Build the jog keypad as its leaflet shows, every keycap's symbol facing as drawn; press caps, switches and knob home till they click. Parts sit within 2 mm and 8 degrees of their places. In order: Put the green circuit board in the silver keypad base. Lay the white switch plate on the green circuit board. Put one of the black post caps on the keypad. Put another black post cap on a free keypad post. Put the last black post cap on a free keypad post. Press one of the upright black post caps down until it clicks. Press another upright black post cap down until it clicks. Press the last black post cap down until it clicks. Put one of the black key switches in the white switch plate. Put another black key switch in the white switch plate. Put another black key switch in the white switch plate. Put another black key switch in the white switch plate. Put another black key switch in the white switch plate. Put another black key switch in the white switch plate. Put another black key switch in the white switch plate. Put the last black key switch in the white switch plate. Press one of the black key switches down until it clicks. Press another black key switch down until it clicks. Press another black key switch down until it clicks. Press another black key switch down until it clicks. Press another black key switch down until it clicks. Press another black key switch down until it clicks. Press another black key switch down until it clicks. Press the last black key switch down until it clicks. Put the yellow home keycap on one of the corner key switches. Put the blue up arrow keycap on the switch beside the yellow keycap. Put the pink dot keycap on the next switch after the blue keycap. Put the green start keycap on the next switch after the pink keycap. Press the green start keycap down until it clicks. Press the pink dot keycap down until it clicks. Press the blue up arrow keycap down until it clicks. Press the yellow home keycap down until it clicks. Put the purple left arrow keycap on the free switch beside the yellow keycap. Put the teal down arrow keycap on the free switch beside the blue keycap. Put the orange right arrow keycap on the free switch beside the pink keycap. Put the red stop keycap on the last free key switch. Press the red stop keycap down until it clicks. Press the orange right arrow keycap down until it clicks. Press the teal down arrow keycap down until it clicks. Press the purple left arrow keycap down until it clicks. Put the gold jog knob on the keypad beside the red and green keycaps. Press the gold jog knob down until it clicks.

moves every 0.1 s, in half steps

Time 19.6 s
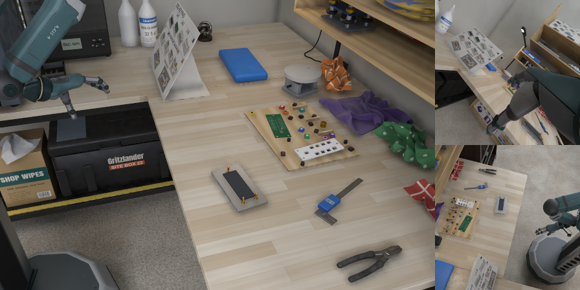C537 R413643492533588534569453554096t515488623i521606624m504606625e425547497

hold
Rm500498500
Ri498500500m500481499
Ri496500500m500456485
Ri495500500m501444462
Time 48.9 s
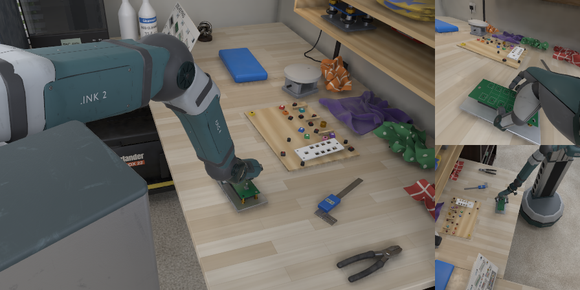C537 R521684454479587545592502539032t517515610i516580610m506545563e483564379

R500510498
R500508500
R500508500
R500510500
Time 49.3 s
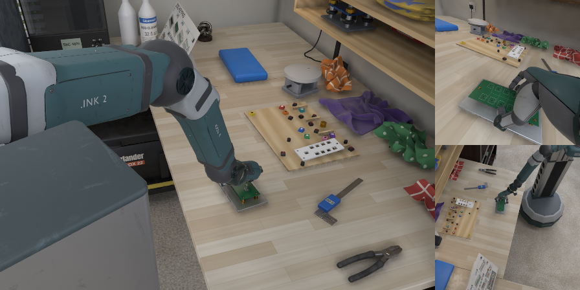C537 R521686454479587545592502539032t517515610i516580610m506545563e483566378

R500512500
R500508500
R500504500
R500502500
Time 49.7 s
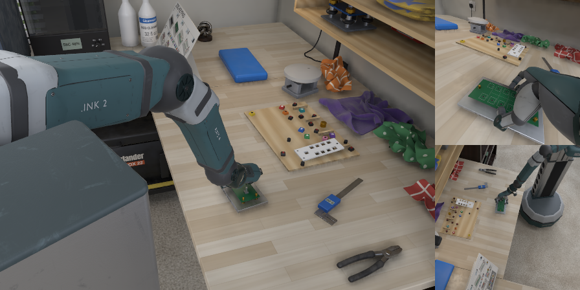C537 R521688454479587545592502539032t517515610i516580610m506545563e482568378

hold
hold
hold
Rt501511497i501489497
Rt499500500i500499500
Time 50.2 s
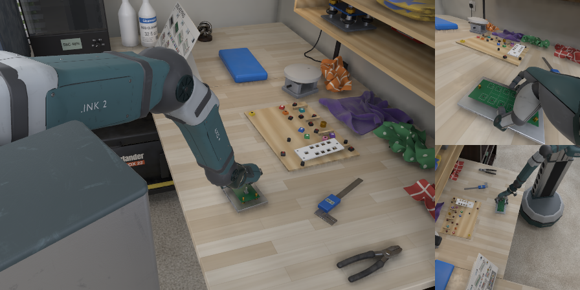C537 R521688454479587545592502539032t517515610i516580610m506545563e482568378

Rt500498504i500502504
Rt499496508i500502506
Rt500494510i500504510m500499503
Rt500494507m500500506
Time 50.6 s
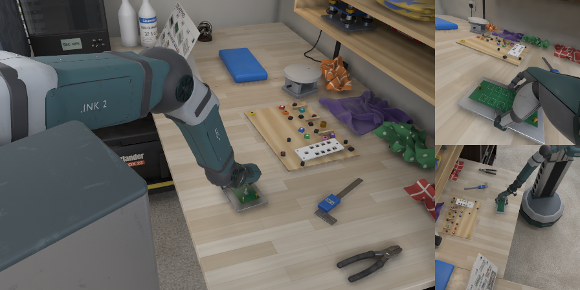C537 R521688454479587545592502539038t516511617i516583616m506544564e482568378

Rt499496503i499505505m500498507
Rt498498501m500500506
Rt499499500i499505501m500500505
Ri499504501
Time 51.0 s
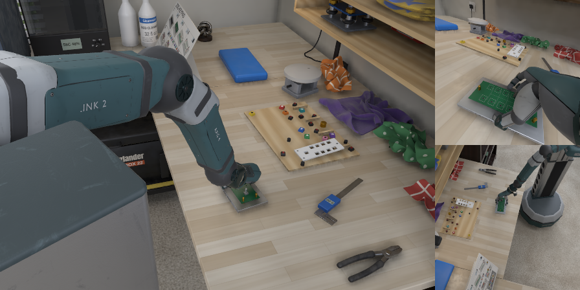C537 R521687454479587545592502539042t515507620i516586621m506544572e482568378

R498502500t500499500m500500503
R498500500i499504501
R498494500
R498488500i499502500
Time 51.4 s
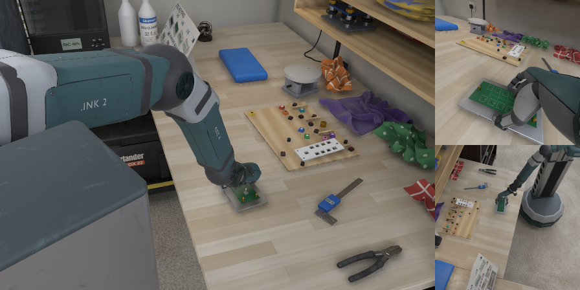C537 R521687454479587545592502539045t515506621i515590622m506543574e483567378

R498482500i499500499
R498476500i500498499
R501472506500500500500
R506472517
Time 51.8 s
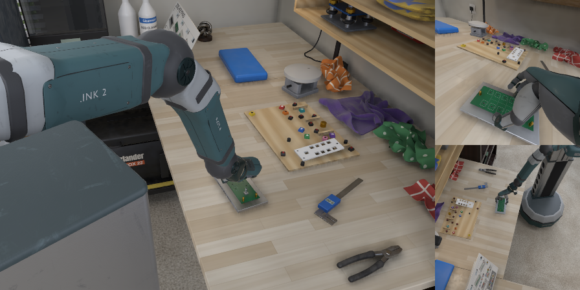C537 R522682455479587545592502539044t515506621i515588621m506543574e483562379

R511474526t499500500
R512472534
R511476528t500499500
R506486515500500500500
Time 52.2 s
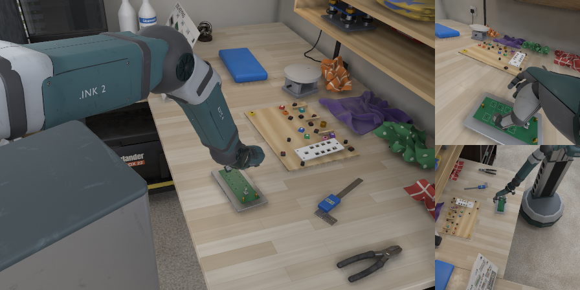C537 R524677461478586545592503539044t515506621i515588621m506543574e483561380

hold
hold
hold
B502500497
B508500491
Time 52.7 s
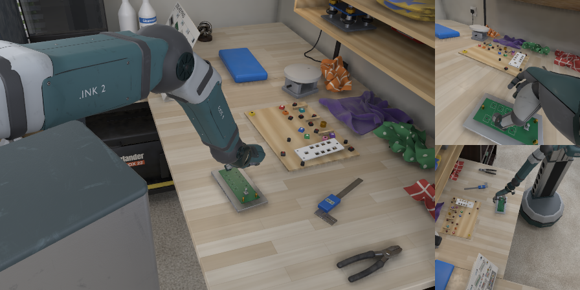C537 R524676461478586545592503539045t515506621i515588621m506543574e483560380

B517500480
R500502500 B527499469
B536499459
B544498450
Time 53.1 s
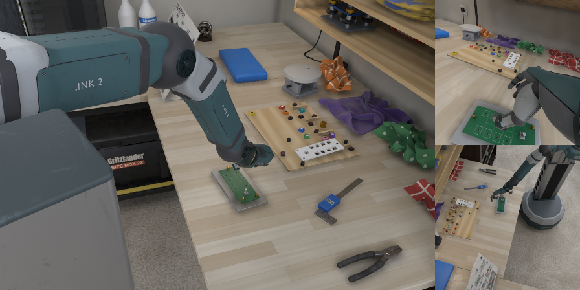C537 R531677462482586547595502532045t515506621i515588621m506543574e483561384

R500500500 B550497442
R502500500 B557497433
B563496429
B568495423
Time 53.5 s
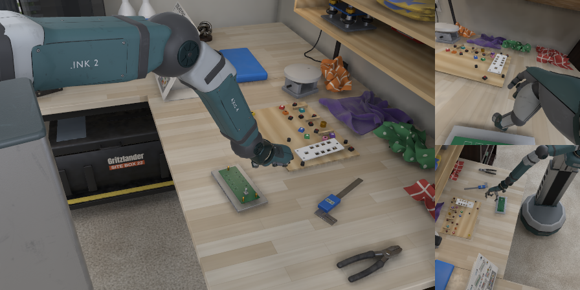C537 R544676462490586549599502517045t515506621i515588621m506543574e485560395

B570495418
R502500500 B572495417
B573494416
B573494416
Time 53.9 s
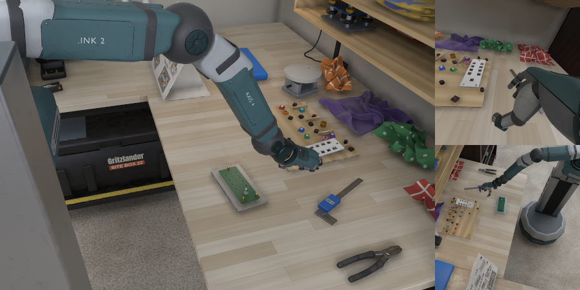C537 R567676458503586550599502490045t515506621i515588621m506543574e491560407

B571494419
B568495423
B564495427
B558496434
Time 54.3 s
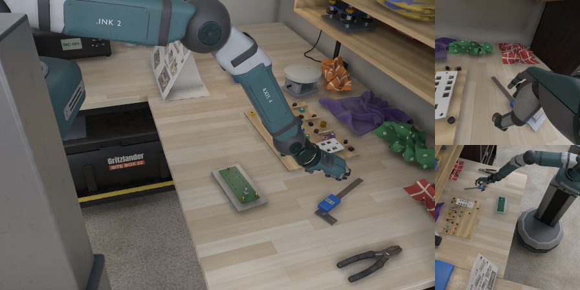C537 R584677450514587548595502468045t515506621i515588621m506543574e499560418

B552497441
R500500500 B545497450
B537498458
R500500500 B528498468
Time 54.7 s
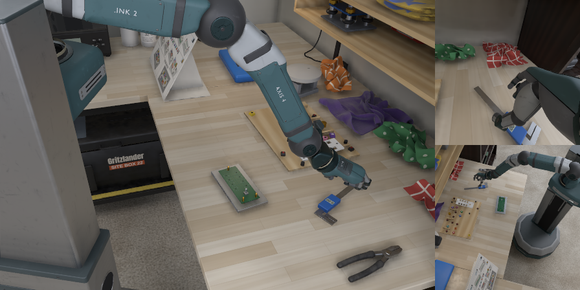C537 R595677443522587545588502453045t515506621i515588621m506543574e505560424

R498500500 B518499480
B509499490
R498498500
hold
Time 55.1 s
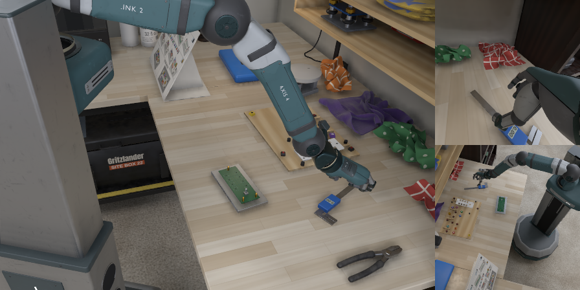C537 R597677442523586545587502451045t515506621i515588621m506543574e507560426

hold
hold
hold
R500500500
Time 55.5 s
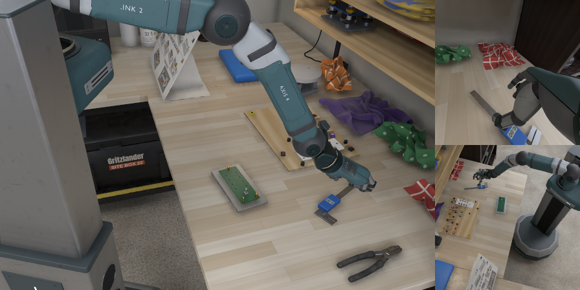C537 R597677442523586545587502450045t515506621i515588621m506543574e507560426

hold
hold
hold
B502500498
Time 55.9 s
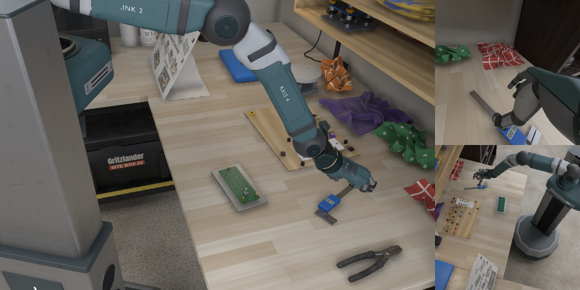C537 R597677442523586545587502450045t515506621i515588621m506543574e507560426

B512500490
B528499478
R502502501 B542499469
B546499470
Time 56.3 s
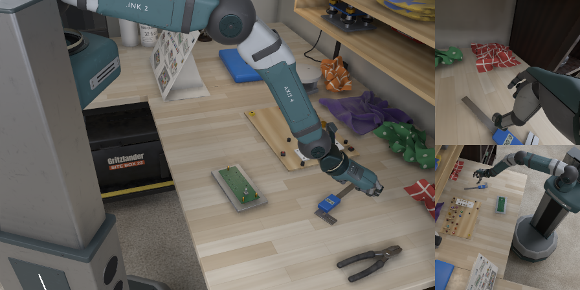C537 R601676438526586543583502444045t515506621i515588621m506543574e511560429

B540500473
B526500482
R497498497
hold
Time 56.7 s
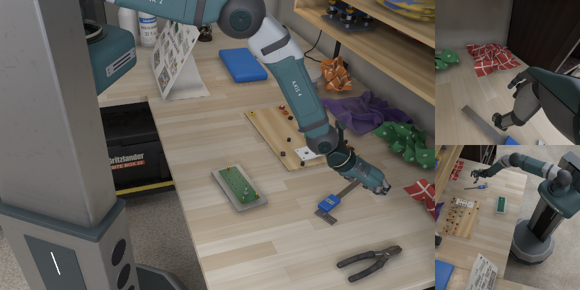C537 R606677441528587541580502440045t515506621i515588621m506543574e515561435

hold
hold
hold
hold
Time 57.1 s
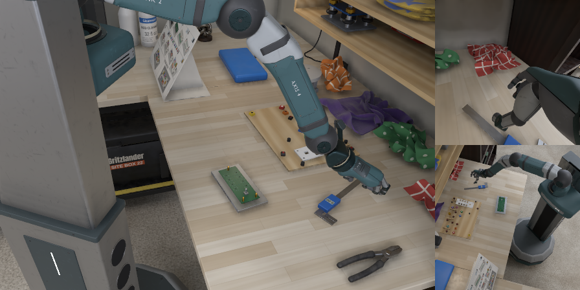C537 R606677440528586542580502440045t515506621i515588621m506543574e515560435

hold
hold
hold
hold
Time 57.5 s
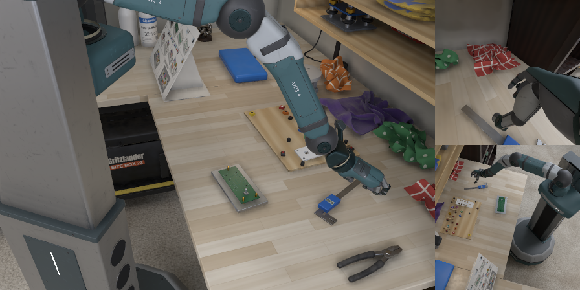C537 R606677440528586541580502440045t515506621i515588621m506543574e515560435

R492500525494490501500t500504495i500495494
R483500556488478501500t500506498i500496500
R473502591480466501500t501513498i501488499m500500497
R466502611476456502500t500502497i500500498m500500499
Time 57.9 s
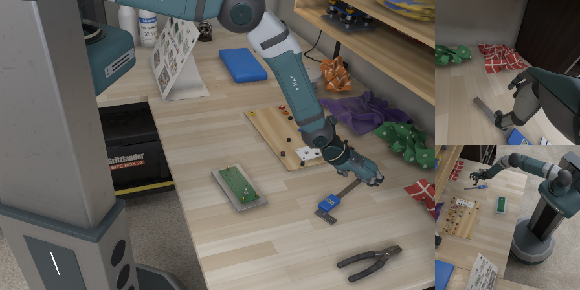C537 R603677449523590538587499451036t515512618i515583620m506544574e515558440

R461504625473452500500t500505499i501493497m500500499
R460502629473450500500t500509498i501490496m500500497
R458504632473448498500t500497500i500503500m500500501
R460504629473448498500t500501499i500500499m500500499
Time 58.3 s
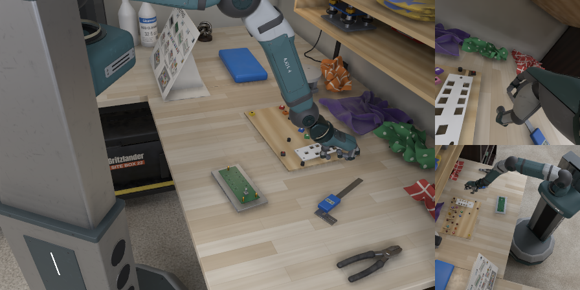C537 R594678474511596526599492486024t515519616i516573616m506544571e514555453

R465506609479456497500t500491498i499510499m500500503
R474504587485466498500t500498500i500501499m500500501
R484504551492482500500t500495498i500505499m500500502
Rt500497499
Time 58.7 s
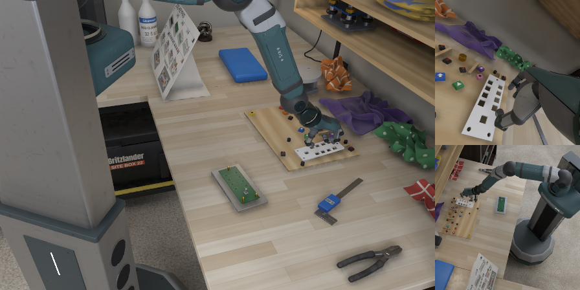C537 R589679491507599516599491511034t515513615i515581615m506543574e512556463

R497500505500498500500
hold
hold
hold
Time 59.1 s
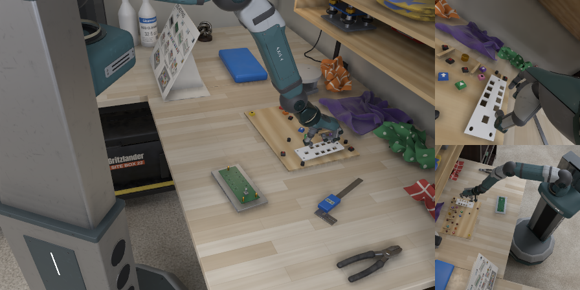C537 R589679491507599515599491512038t515510614i516583615m506543574e512556463

hold
R496516509502500500500
R492532516
R493540514502500500500
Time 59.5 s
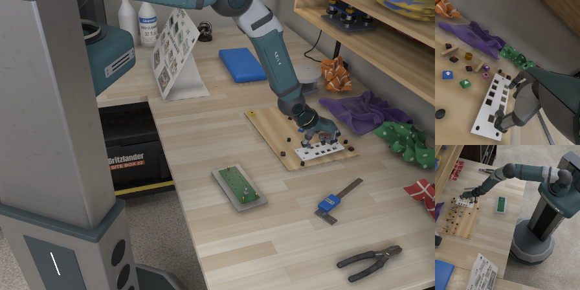C537 R587683494507598516599491512038t515510614i516583615m506543574e511559464

R497534505
R498528500
R500520500
hold
